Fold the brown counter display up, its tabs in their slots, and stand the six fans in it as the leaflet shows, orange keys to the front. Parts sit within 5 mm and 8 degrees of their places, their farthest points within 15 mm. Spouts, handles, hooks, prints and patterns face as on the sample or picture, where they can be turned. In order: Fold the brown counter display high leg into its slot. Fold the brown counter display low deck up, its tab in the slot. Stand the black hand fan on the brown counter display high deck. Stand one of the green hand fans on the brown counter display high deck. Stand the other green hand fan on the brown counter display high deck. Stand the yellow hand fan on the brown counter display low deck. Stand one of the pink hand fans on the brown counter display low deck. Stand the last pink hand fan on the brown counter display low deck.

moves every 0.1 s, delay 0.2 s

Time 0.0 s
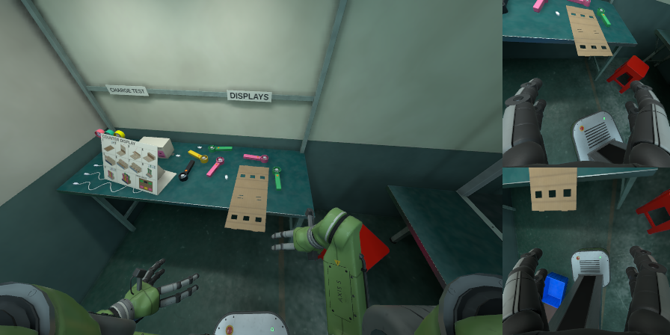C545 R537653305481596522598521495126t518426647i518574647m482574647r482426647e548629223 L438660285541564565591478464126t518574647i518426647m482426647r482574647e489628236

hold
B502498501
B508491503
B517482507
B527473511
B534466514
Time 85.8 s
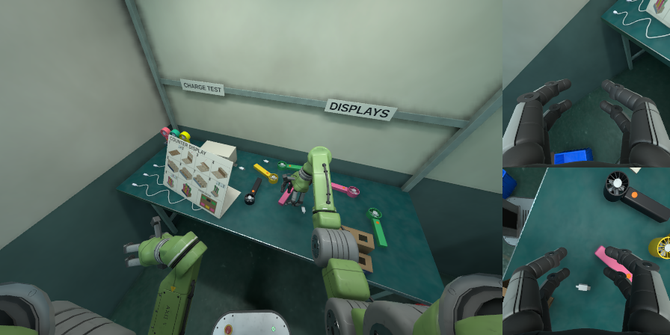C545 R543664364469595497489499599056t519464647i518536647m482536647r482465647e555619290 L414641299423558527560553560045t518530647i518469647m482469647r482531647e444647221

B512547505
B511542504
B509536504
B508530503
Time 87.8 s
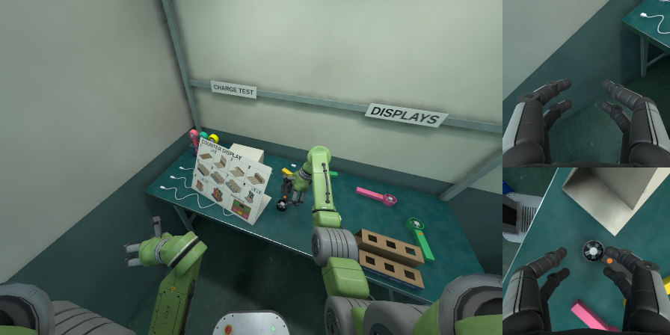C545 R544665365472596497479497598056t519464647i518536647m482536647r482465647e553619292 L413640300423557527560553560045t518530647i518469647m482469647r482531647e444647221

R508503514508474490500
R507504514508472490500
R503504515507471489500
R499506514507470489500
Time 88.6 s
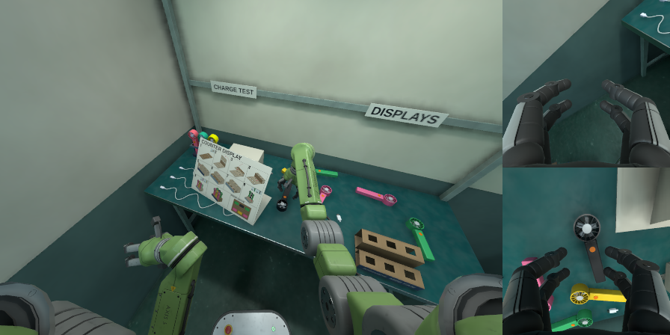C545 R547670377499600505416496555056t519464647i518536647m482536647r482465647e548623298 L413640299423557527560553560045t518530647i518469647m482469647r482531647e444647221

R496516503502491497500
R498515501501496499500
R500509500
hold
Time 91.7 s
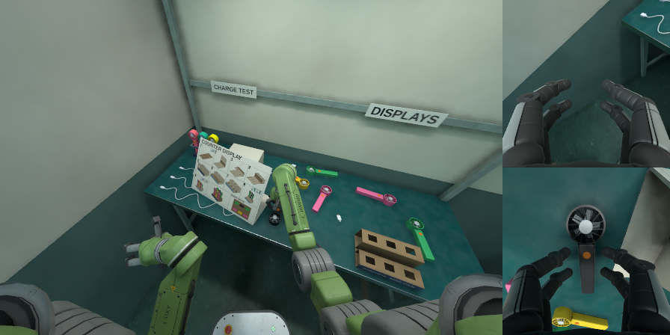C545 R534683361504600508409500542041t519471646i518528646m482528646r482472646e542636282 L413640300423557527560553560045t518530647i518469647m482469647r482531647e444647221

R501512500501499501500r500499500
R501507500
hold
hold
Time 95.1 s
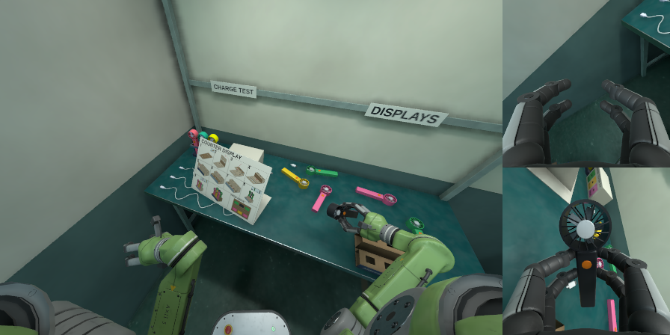C545 R597650332464543583543429556023t519481645i518520646m482520646r482481646e554643244 L413640300423557527560553560045t518530647i518469647m482469647r482531647e444646221

R549490467513531529500
R547494469514530531500
R544498471514529532500
R540502474514527532500
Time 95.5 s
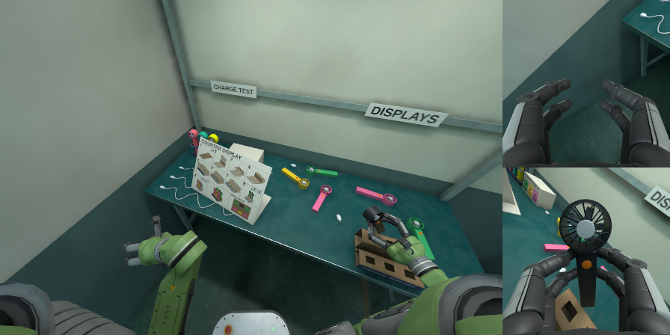C545 R619643319493516598585450515023t519481645i518520646m482520646r482481646e548643241 L413640300423557527560553560045t518530647i518469647m482469647r482531647e444646221

R535504479514525531500
R528506484514522528500
R521507489512518524500
R513506494508512517500
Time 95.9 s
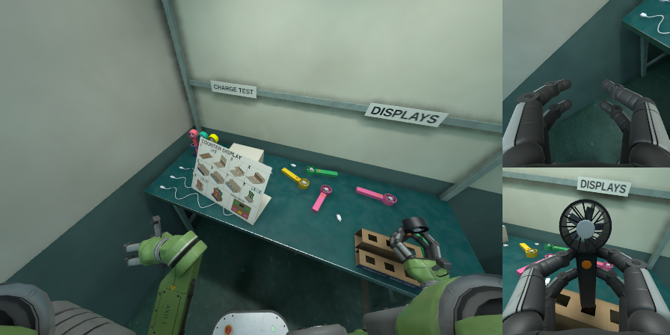C545 R636643309526499597596494474023t519481645i518520646m482520646r482481646e542644241 L413640300423557527560553560045t518530647i518469647m482469647r482531647e444646221

hold
R501502500
R500501500500500500500
hold
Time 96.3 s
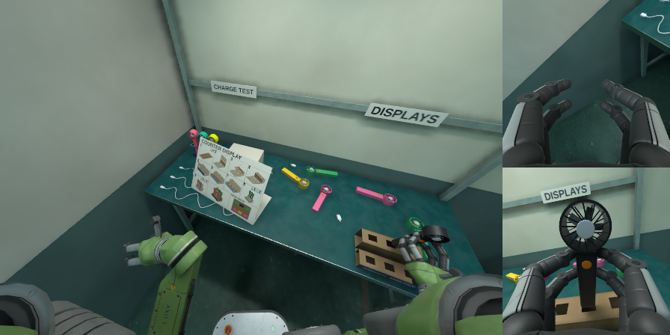C545 R641644306539496592591515462023t519481645i518520646m482520646r482481646e540643240 L413640300423557527560553560045t518530647i518469647m482469647r482531647e444646221

hold
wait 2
R499500501
hold
hold
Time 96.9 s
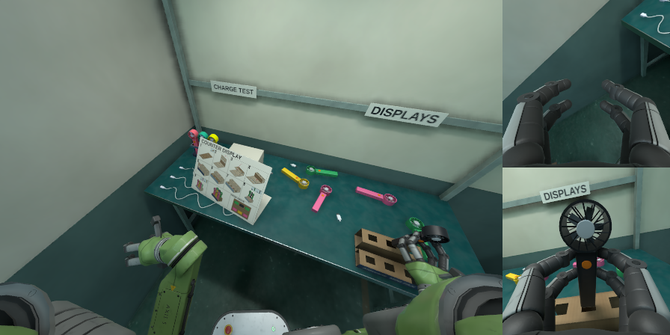C545 R641645306539496592591515462023t519481645i518520646m482520646r482481646e540644240 L413640300423557527560553560045t518530647i518469647m482469647r482531647e444646221

hold
R501500502501500501500e502494500 Le499493496
R502500505
hold
hold
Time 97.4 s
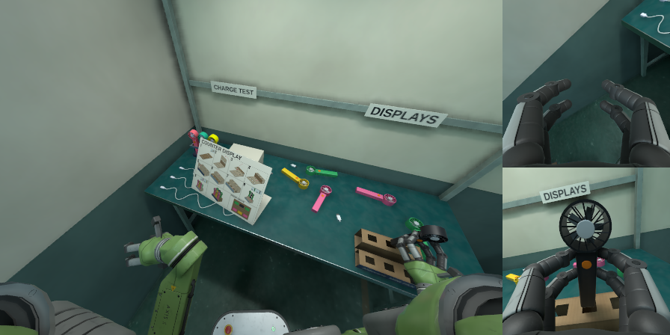C545 R641646308539496592591516462023t519481645i518520646m482520646r482481646e541644240 L413642300423557527560553560045t518530647i518469647m482469647r482531647e444646220

hold
hold
R500501500
R500503501500499500500
R500505501
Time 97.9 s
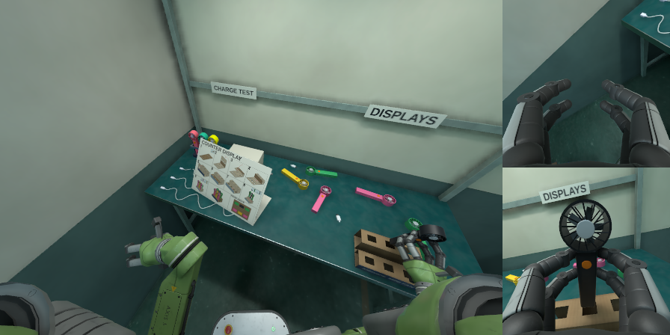C545 R642647308539496592591516462023t519481645i518520646m482520646r482481646e541644240 L413642300423557527560553560045t518530647i518469647m482469647r482531647e444646220

R499505501
R499505501
R499505500
R499504500
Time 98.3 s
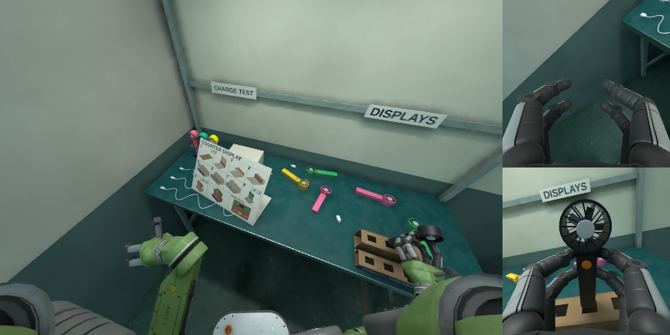C545 R641649309538496592591516463023t519481645i518520646m482520646r482481646e541644240 L413642300423557527560553560045t518530647i518469647m482469647r482531647e443646220

R500502499
R500501498
R500501496
R500501497
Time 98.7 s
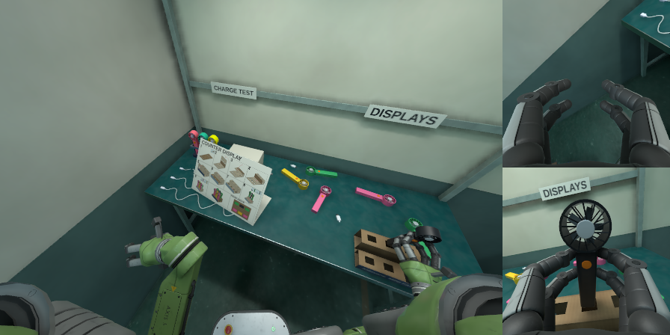C545 R641650308538496592591516463023t519481645i518520646m482520646r482481646e542644240 L413642300423557527560553560045t518530647i518469647m482469647r482531647e443646220

R500502499
R500503500
R499504501
R499504501
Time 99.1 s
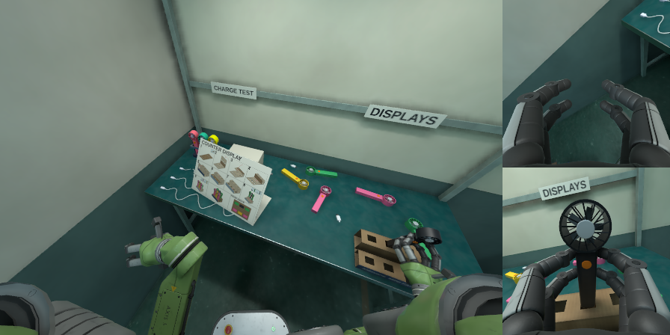C545 R642651308538496592591516463023t519481645i518520646m482520646r482481646e542645240 L413642300423557527560553560045t518530647i518469647m482469647r482531647e444646220

R499503501
hold
R500500500
hold
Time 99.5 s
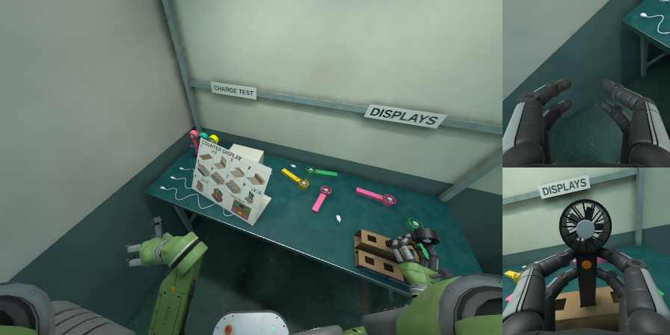C545 R641653308538496592591516463023t519481645i518520646m482520646r482481646e542645240 L413642300423557527560553560045t518530647i518469647m482469647r482531647e443646220

hold
R499504500t499531484i500455471r500543473
R498509502
R498516503
R497520503
R497521503
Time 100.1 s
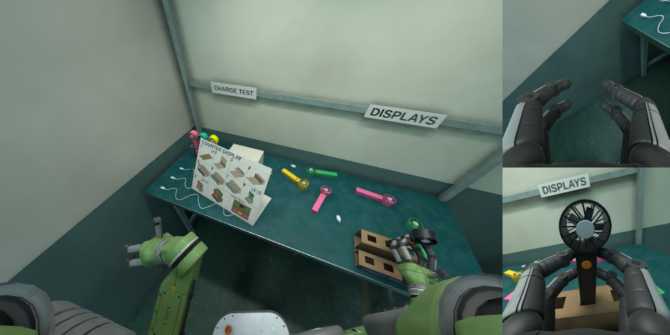C545 R641656309538496592591516463023t518481646i518520646m482520646r482481646e542645240 L413642300423557527560553560045t518530647i518469647m482469647r482531647e444646220

R497520504498500499500
R497516505495500497500
R497512505491499495500
R497507505489499493500
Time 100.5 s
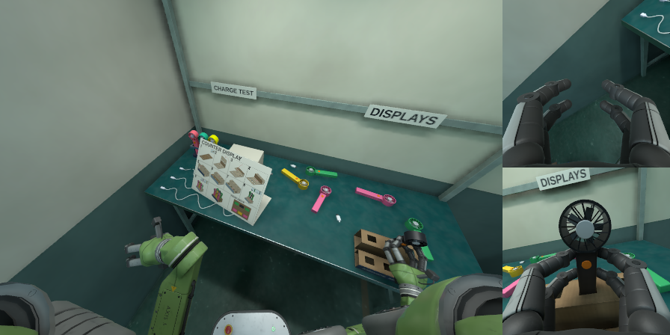C545 R640664311538497592592515462023t518481646i518520646m482520646r482481646e543646240 L413642300423557527560553560045t518530647i518469647m482469647r482531647e443646220

R497504504489499493500
R498502502493500496500
hold
hold
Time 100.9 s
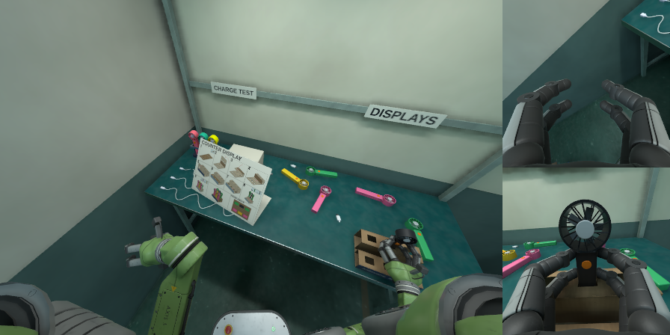C545 R639668313537507592593501462023t518481646i518520646m482520646r482481646e542646240 L413642300423557527560553560045t518530647i518469647m482469647r482531647e443646220

hold
Rt500517494i500474489m500475490r500524490
Rt500499500i500499500m500499500r500501500
Ri500501500m500501500r500499500
Rt500499500i500501500m500501500r500499500
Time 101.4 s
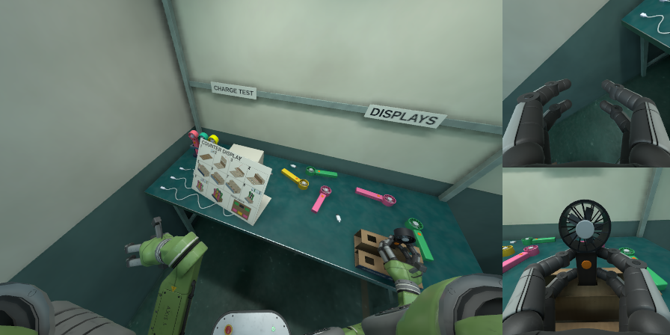C545 R639668313538508592593501462025t518480646i518520646m482521646r482480646e542646240 L413642300423557527560553560045t518530647i518469647m482469647r482531647e443646220

Rt500499500i500501500m500501500r500499500
Rt500498500i500502500m500502500r500498500
Rt500497499i500503499m500503499r500497499
hold
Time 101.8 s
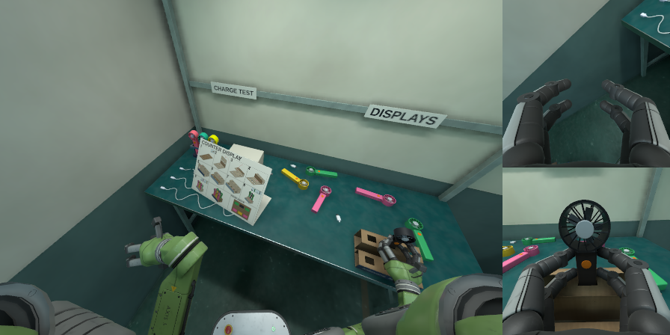C545 R639668313538508592593501462030t518477646i518523647m482523646r482478646e542646240 L413642300423557527560553560045t518530647i518469647m482469647r482531647e444646220

Rt500498500i500503500m500502500r500497500
hold
R498500496t500499501m500501501r500498501
R496500491t500499501
R494499485t500495500i500505500m500505500r500495500
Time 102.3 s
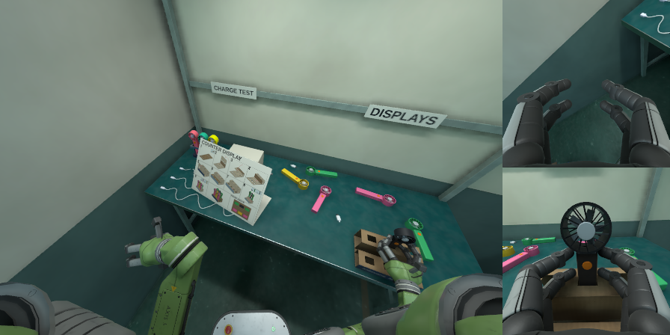C545 R639668313538508592593501462036t518474646i518526646m482526646r482475646e542646240 L413642300423557527560553560045t518530647i518469647m482469647r482531647e444646220

R492498479499499499500t500495500m500504500r500495500
R494496476496497498500t500495500i500505500m500505500r500495500
R499495475491495497500t500494500i500507500m500507500r500493500
R508495477484491495500
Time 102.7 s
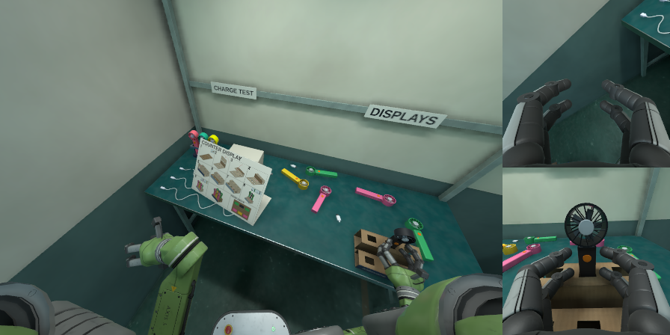C545 R636668306537509593593499463045t518470646i518530646m482530646r482470646e538645240 L413642300423557527560553560045t518530647i518469647m482469647r482531647e444646220

R519495481476487493500i500504500
R531495485469484492500
R541495487463483492500
R547495489459483492500
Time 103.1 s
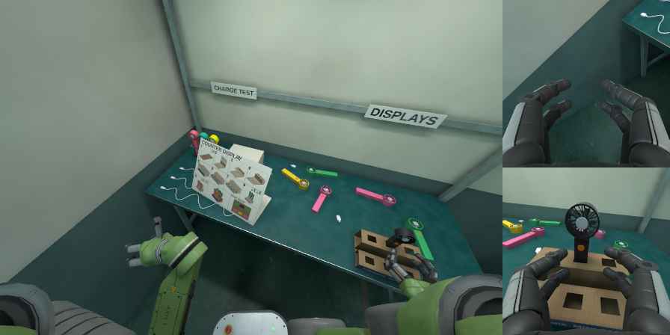C545 R641666297525531592596484479055t518465646i518536646m482536646r482465646e552644241 L413642300423557527560553560045t518530647i518469647m482469647r482531647e444646220

R550494490457484492500
R548494491458486493500
R544494492459488493500
R538494494463490494500
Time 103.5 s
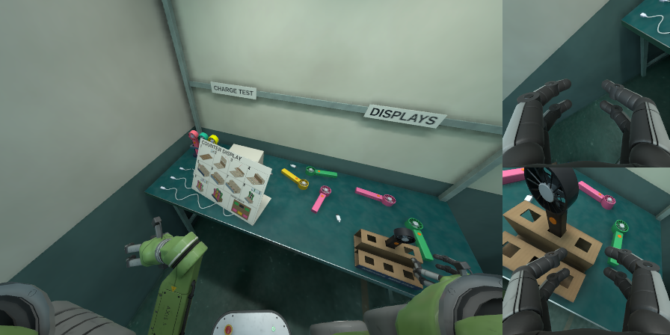C545 R660666292511575565595472516055t518465646i518536646m482536646r482464646e581634245 L413641300423557527560553560045t518530647i518469647m482469647r482531647e443646220

R531494495468491496500
R521495496478494497500
R509498498489497498500
hold
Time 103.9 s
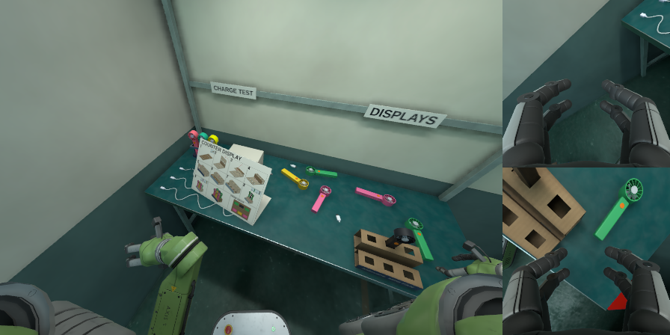C545 R675664287510597523589480542055t518465646i518536646m482536646r482464646e597623254 L413642300423557527560553560045t518530647i518469647m482469647r482531647e443646220

hold
hold
hold
hold
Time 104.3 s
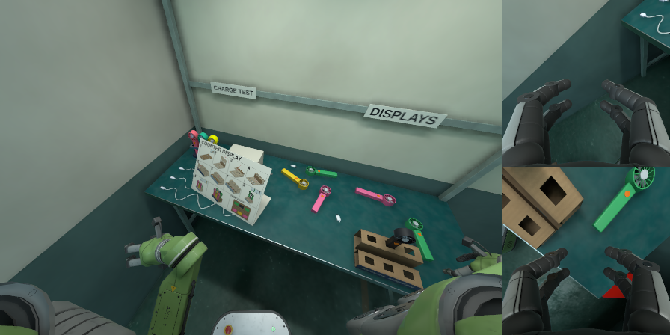C545 R676664287511598518588482544055t518465646i518536646m482536646r482464646e597623255 L413642300423557527560553560045t518530647i518469647m482469647r482531647e443646220

B501498506
B504496516
R499499500 B508493529
B511491541
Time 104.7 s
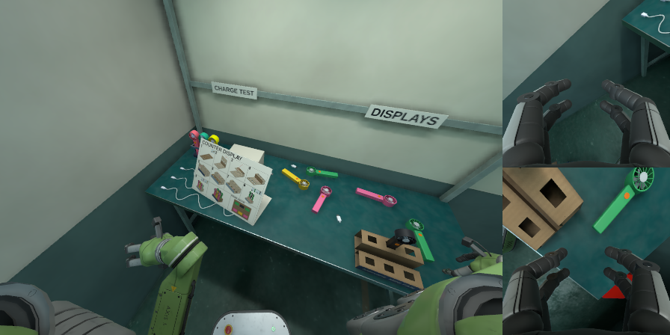C545 R676664287511598519588481544055t518465646i518536646m482536646r482464646e598623256 L413642300423557527560553560045t518530647i518469647m482469647r482531647e443646221

B514488552
B516486560
B518485568
B520484574
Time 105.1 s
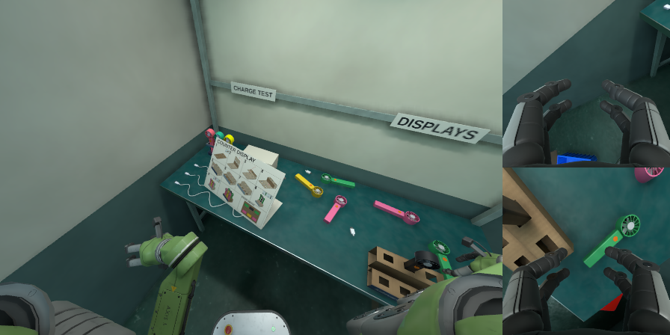C545 R676664287511598519588482544055t518465646i518536646m482536646r482464646e598623255 L413642300423557527560553560045t518530647i518469647m482469647r482531647e443646220

B521483578
B522482581
B522482582
B522482580
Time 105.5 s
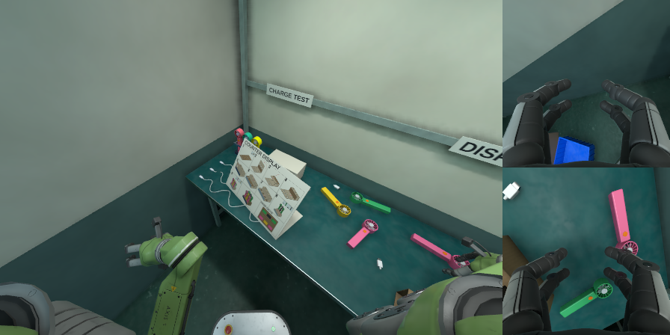C545 R676664287511598518588482544055t518465646i518536646m482536646r482464646e597623255 L413641300423557527560553560045t518530647i518469647m482469647r482531647e443646220

B520483576
B519484571
B517486564
B515487556
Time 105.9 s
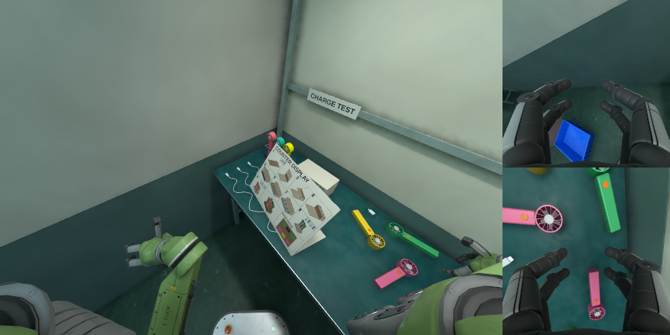C545 R676665287511598518588482544055t518465646i518536646m482536646r482464646e597623255 L413641300423557527560553560045t518530647i518469647m482469647r482531647e443646220

B512489546
B509492535
B506495523
B503497511
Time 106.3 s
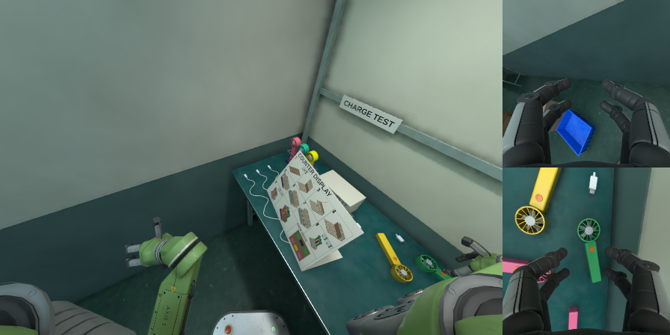C545 R676665287511598518588482544055t518465646i518536646m482536646r482464646e597623255 L413642300423557527560553560045t518530647i518469647m482469647r482531647e443646219

hold
hold
hold
hold
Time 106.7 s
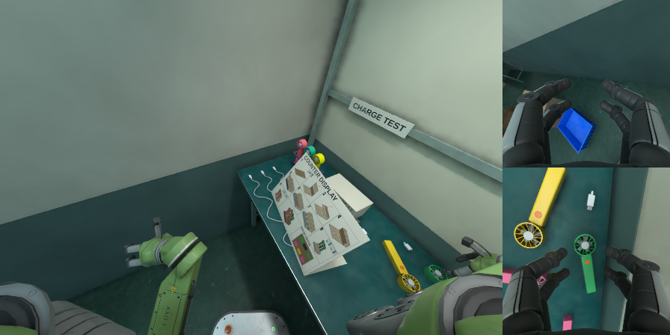C545 R676664287511598518588482544055t518465646i518536646m482536646r482464646e597623255 L413642300423557527560553560045t518530647i518469647m482469647r482531647e443646220

hold
R505507493494498499500t500503500i500496500m500496500r500504500
R511516486488495497500t500508499i500488498m500488498r500512498
R514523483486494497500t500501500i500498500m500498500r500502500
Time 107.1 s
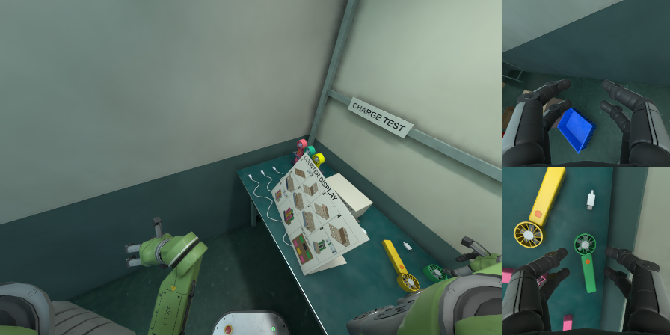C545 R677665286512598516587482545054t518465646i518535646m482536646r482465646e598623255 L413642300423557527560553560045t518530647i518469647m482469647r482531647e443646220

R514526485488495497500t500506499i500492499m500492499r500508499
R511524490492497498500t500498501i500503501m500503501r500497501
R507520496496498498500
R503511499i500504501r500496501
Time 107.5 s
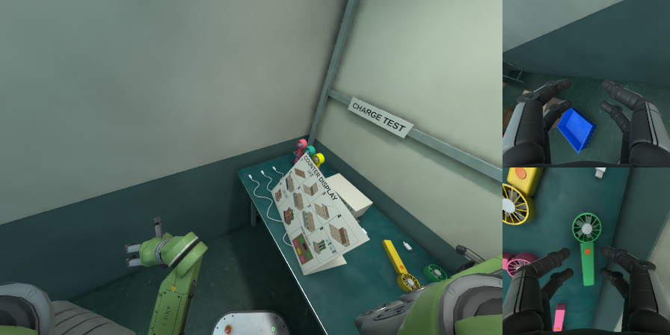C545 R683676280514599501584488554041t518471646i518528646m482528646r482472646e601624257 L413641300423557527560553560045t518530647i518469647m482469647r482531647e443646220

hold
hold
hold
hold
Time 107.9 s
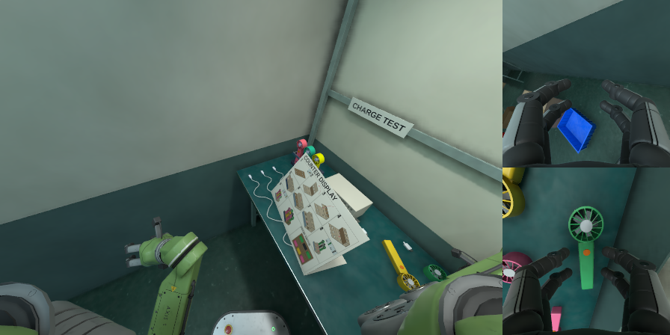C545 R684679280515599499583488554048t518468647i518532647m482532646r482469647e601624257 L413642300423557527560553560045t518530647i518469647m482469647r482531647e443646220

hold
R499499499
hold
R499498498
hold
R499499499
hold
